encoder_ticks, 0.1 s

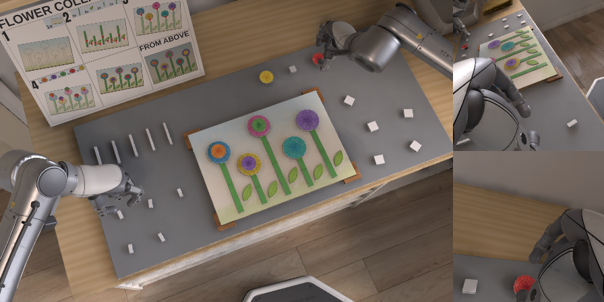R joints 76 54 -65 77 -113 60 -118, 778 -178 63, 6 28 -96, 97 -23 -1, 21, tips 15 24 122, 17 77 123, 7 47 80, -11 43 71. L joints 69 93 -55 108 141 -80 -43, 484 362 150, -28 -5 -96, -18 98 0, 9, tips 17 -33 122, 18 -69 124, 7 -47 80, -11 -43 71. Torso joints 578. Base. Camera 250 194 1089, 31 -7 -95, -24 -97 0
2915,2664,1314,2923,759,2726,710,21,15,24,122,17,77,123,7,47,80,-11,43,71,2828,3105,1420,3272,3651,1138,1563,9,17,-33,122,18,-69,124,7,-47,80,-11,-43,71,578,0,0,2048

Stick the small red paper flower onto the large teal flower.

2905,2663,1314,2910,757,2709,699,22,15,24,122,17,77,123,7,47,79,-11,44,71,2828,3105,1420,3272,3651,1137,1563,9,17,-33,122,18,-68,123,6,-47,80,-11,-44,71,578,0,0,2048
